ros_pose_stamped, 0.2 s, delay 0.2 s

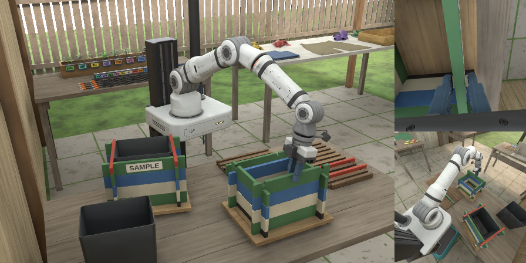R 752 -16 218, -4 -19 -98, 98 -18 0, 19. Base. Camera 1488 -856 880, -77 49 -41, 55 83 -3
pose: {position: {x: 0.7521, y: -0.0159, z: 0.2175}, orientation: {x: 0.765, y: 0.636, z: -0.075, w: 0.060}}
gripper: {position: 0.0194}
base: {forward: 0.0000, left: 0.0000, turn_left: 0.000}

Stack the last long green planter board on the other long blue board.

pose: {position: {x: 0.7514, y: -0.0155, z: 0.2229}, orientation: {x: 0.765, y: 0.636, z: -0.075, w: 0.061}}
gripper: {position: 0.0235}
base: {forward: -0.0002, left: 0.0000, turn_left: 0.000}
